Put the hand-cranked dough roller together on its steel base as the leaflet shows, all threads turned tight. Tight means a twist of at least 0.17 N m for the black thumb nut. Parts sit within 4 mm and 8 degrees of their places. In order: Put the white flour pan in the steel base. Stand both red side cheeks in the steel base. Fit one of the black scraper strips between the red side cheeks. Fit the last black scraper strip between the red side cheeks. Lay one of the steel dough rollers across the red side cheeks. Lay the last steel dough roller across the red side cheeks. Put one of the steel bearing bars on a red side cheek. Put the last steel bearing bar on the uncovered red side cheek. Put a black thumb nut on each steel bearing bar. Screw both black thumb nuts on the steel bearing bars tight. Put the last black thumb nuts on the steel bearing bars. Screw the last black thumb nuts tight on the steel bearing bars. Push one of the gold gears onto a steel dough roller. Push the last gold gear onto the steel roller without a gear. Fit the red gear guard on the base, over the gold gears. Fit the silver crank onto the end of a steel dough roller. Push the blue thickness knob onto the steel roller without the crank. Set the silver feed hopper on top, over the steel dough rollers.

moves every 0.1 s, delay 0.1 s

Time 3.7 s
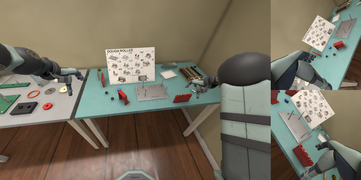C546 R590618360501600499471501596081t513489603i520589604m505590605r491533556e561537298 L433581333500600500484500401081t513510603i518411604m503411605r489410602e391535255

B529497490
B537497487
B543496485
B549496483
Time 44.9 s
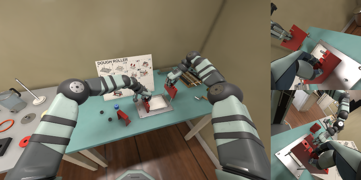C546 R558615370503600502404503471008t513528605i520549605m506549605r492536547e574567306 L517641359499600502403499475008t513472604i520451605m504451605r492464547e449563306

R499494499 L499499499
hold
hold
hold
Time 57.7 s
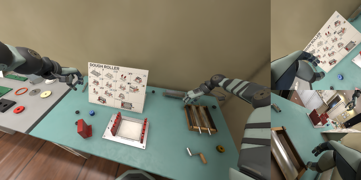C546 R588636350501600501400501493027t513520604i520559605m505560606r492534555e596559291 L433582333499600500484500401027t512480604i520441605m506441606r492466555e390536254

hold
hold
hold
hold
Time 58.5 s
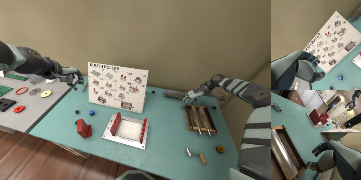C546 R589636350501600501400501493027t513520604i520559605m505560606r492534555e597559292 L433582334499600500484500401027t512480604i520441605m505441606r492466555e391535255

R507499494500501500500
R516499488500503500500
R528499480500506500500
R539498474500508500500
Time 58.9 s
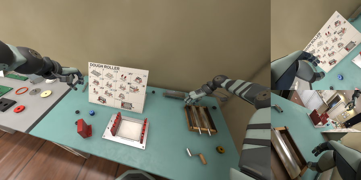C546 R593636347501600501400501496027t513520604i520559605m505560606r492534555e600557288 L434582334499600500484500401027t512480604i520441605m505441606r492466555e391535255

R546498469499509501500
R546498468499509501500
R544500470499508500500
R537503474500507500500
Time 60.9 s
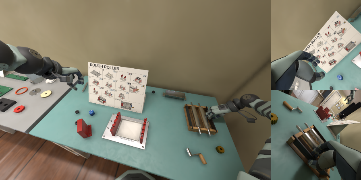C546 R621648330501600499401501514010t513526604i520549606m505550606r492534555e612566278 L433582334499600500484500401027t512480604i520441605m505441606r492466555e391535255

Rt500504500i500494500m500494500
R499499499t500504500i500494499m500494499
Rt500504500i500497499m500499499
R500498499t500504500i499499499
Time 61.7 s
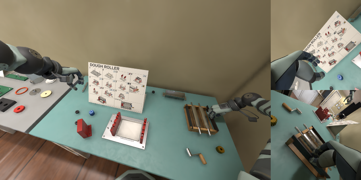C546 R621643330501600500401501514000t513533604i519544606m505543605r492534554e612562277 L433582334499600500484500401027t512480604i520441605m505441606r492466555e391535255

R498467498i495478488r500500498
R499473499r500500498
R499485499m498481487r500500498
Rr500500498
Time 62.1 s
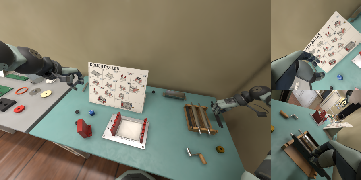C546 R621632330501600500401501514000t513533604i520543606m505543605r492534551e612556275 L433582334499600500484500401027t512480604i520441605m505441606r492466555e391535255

hold
Rr500500498
hold
hold
R490492498500497500500r500501498
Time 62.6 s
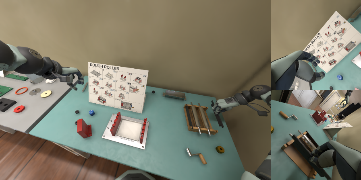C546 R621632330501600500401501514000t513533604i520543606m505543605r492534549e611556275 L433582334499600500484500401027t512480604i520441605m506441606r492466555e391535255

R479484498499494500500
R464473498499489500500
R453466497499485500500
R446462496499482500500m498481488r500501499
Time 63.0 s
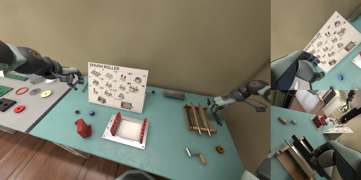C546 R607623330501600499400501500000t513533604i520543606m505543605r492535547e605545276 L433582334499600500484500401027t512480604i520441605m505441606r492466555e390535255

R444465495498481500500
R441471495498480501500
R438477496498479501500
R436485496498478501500
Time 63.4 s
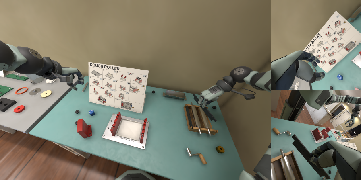C546 R584610328501600497404500472000t513533604i520543606m505543605r492536546e592533279 L433582334499600500484500401027t512480604i520441605m505441606r492466555e391535255

R435491495497478502500
R433496494497477502500
R434499495498478502500
R434500495498478502500
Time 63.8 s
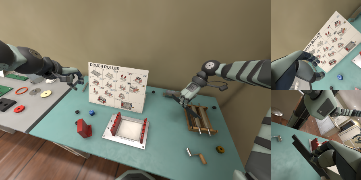C546 R557608326501600493418497443000t513533604i520543606m505543605r492536546e579530285 L434582334499600500484500401027t512480604i520441605m505441606r492466555e391535255

R434500495498478502500
R435503495498478503500
R436508495498478503500
R437513495498478503500
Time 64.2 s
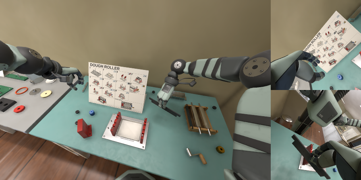C546 R529610325501600490441493420000t513533604i520543606m505543605r492536546e565535294 L434582334499600500484500401027t512480604i520441605m505441606r492466555e391535255

R438518495498478503500
R440523495499480503500
R443526495499481503500e459536518
R452524495499484502500
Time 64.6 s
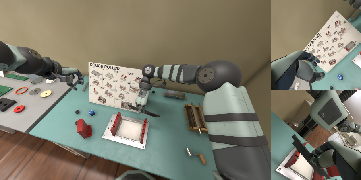C546 R504619323501599488468489406000t513533604i520543606m505543605r492536546e548548303 L434582334499600500484500401027t512480604i520441605m505441606r492466555e391535255

R465520496499488502500
R481519497500493502500
R494517498
R500510499
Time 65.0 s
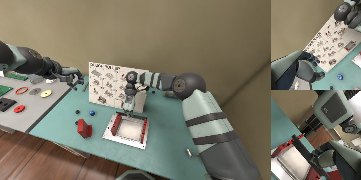C546 R494627322500599487479487403000t513533604i520543606m505543606r492536546e540557305 L434582334499600500484500401027t512480604i520441605m505441606r492466555e392535255

hold
R501500499
hold
hold
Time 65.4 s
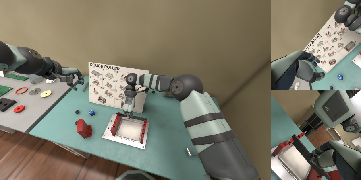C546 R494628322500599487479487403000t513533604i520543606m505543606r492536546e539558305 L434582334499600500484500401027t512480604i520441605m505441606r492466555e391535255

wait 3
R502499498
R503499498
hold
hold
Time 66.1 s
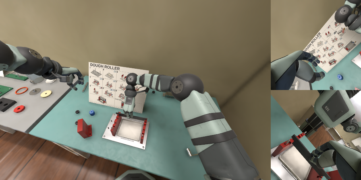C546 R494628322500599487479487403000t513533604i520543606m505543606r492536546e540557305 L434582334499600500484500401027t512480604i520441605m505441606r492466555e391535255

hold
R502501499500500501500
R502503498500501503500
R502504498500501503500
R502503499
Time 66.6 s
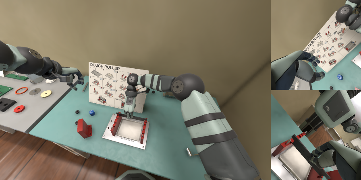C546 R494629322497599487479487403000t513533604i520543606m505543606r492536546e540558305 L434582334499600500484500401027t512480604i520441605m506441606r492466555e391535255

R502504499
R501505498
R501506498
R501507499
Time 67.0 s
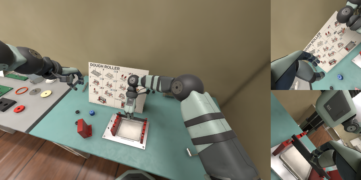C546 R494632322497599487479487403000t513533604i520543606m505543606r492536546e540559306 L434582334499600500484500401027t512480604i520441605m506441606r492466555e391535255

R501505499
hold
hold
Rt504535477i493479489m498480487
hold
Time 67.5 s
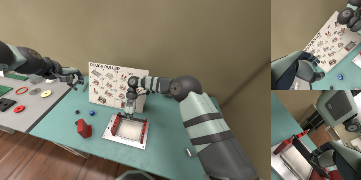C546 R494633322497599487479487403000t513533604i520543606m505543606r492536546e539560306 L434582334499600500484500401027t512480604i520441605m505441606r492466555e391535255

hold
R501499498500501501500
R501500498
R501501498500501501500
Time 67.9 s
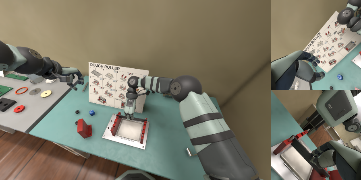C546 R494633322496599487478486403000t512533604i521543606m505544606r492536546e540559306 L434582334499600500484500401027t512480604i520441605m505441606r492466555e391535255

R501502499
R501502499
R502501500
hold
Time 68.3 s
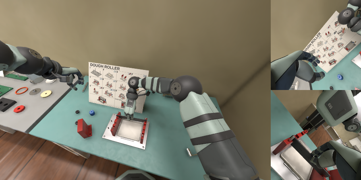C546 R494634322496599487478486404000t512534604i521543606m505544606r492536546e540560306 L434582334499600500484500401027t512480604i520441605m506441606r492466555e391535255

R501501499t506535477i493480489m498479485
R501501498
R501501497
R500502496
R500502497
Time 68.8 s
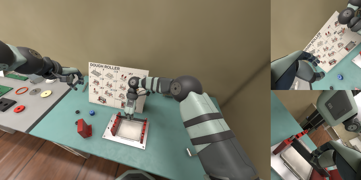C546 R494634322496599487477486404000t512533604i520542606m505543606r492536546e540559306 L434582334499600500484500401027t512480604i520441605m505441606r492466555e391535255

R501502498
R501504499
R501506499
R501508499
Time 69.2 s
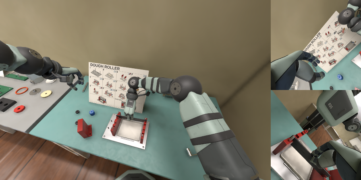C546 R494634322496599487478487403000t512533604i520543606m505544606r492536546e540560306 L434582334499600500484500401027t512480604i520441605m506441606r492466555e391535255

R502511499
R502513499t506536476i493479488m498480486
R501513499
hold
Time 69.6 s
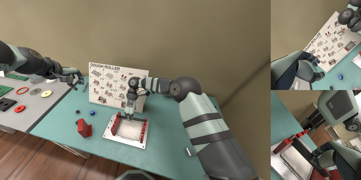C546 R494635323495599488478487403000t512534603i520543606m505544605r492536546e539561308 L434582334499600500484500401027t512480604i520441605m505441606r492466555e391536256

hold
hold
hold
R502503499
R502494499500500500500
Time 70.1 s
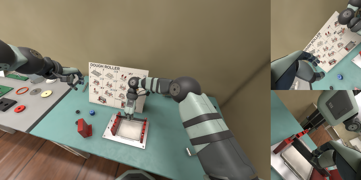C546 R494634323495599488478487403000t512535603i521543606m505544605r492536546e540561307 L434582334499600500484500401027t512480604i520441605m506441606r492466555e391536256

R501491499
R501488498
R501488497
R502490497
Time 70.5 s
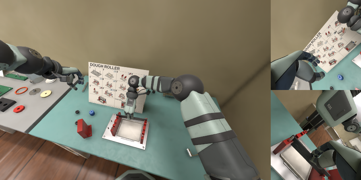C546 R494631322495599488478487403000t512534603i521543606m505544606r492536546e541557305 L434582334499600500484500401027t512480604i520441605m505441606r492466555e392535254

hold
R501498499
hold
hold
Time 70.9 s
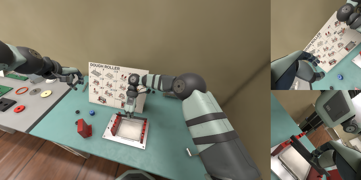C546 R494629322495599488478487403000t512534603i521543606m505544606r492536546e541557305 L434582334499600500484500401027t512480604i520441605m505441606r492466555e391535255

hold
R501499499498502501500
R501499499496504501500
R502499500495505501500
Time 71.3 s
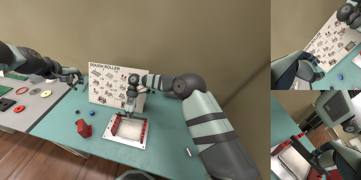C546 R494629322494599486476485404000t512534603i521543606m505544606r492536546e543558306 L434582334499600500484500401027t512480604i520441605m505441606r492466555e392535255

R502499500495505501500
hold
hold
R500499498500500500500
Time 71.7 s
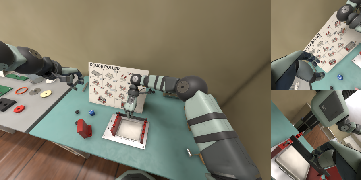C546 R494629322493598481471479406000t512534603i521543606m505544606r492536546e545561307 L434582334499600500484500401027t512480604i520441605m505441606r492466555e391535255

hold
hold
hold
R502502499499500500500
R502503498
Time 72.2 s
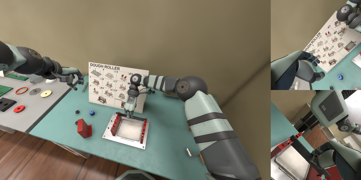C546 R494629322493598481471479406000t512534603i521543606m505544606r492536546e545561307 L434582334499600500484500401027t512480604i520441605m506441606r492466555e391535255

R502503498499500501500
R501503498
R501504499
R501505499
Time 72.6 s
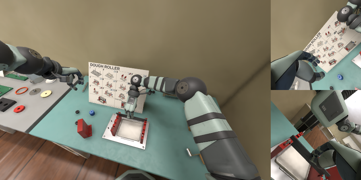C546 R494630322492597479471478407000t512534603i521543606m505544606r492536546e545563308 L434582334499600500484500401027t512480604i520441605m505441606r492466555e391535255

R501506499
R501506498
hold
R502501498
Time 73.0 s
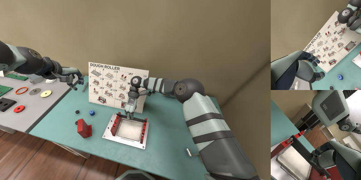C546 R494633322492597479471478407000t512534603i521543606m505544606r492536546e545564308 L434582334499600500484500401027t512480604i520441605m505441606r492466555e391535255

R502500499
hold
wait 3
R501500499500501499500
R501502499
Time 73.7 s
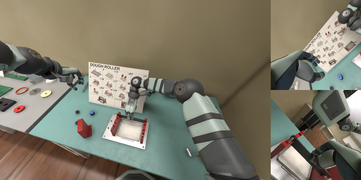C546 R495633322492597479471478407000t512534603i521543606m505544606r492536546e545564308 L434582334499600500484500401027t512480604i520441605m505441606r492466555e391535255

R501504499
R501503499
R501501500
hold
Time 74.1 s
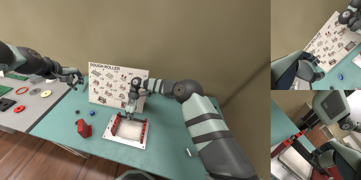C546 R494635322493598479470478407000t512534603i521543606m505544606r492536546e544565308 L434582334499600500484500401027t512480604i520441605m505441606r492466555e391535255

hold
R501500498
R501500497
R501500497
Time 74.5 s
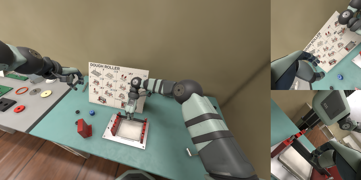C546 R494635322493598479470478407000t512534603i521543606m505544606r492536546e544565308 L434582334499600500484500401027t512480604i520441605m505441606r492466555e391535255

hold
R501501498
R501502499
R501504500
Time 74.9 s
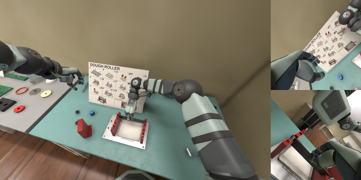C546 R494635322493598479470478407000t512534603i521543606m505544606r492536546e544565308 L434582334499600500484500401027t512480604i520441605m505441606r492466555e391535255

R501505500
R501506499
R501505498
R502503498
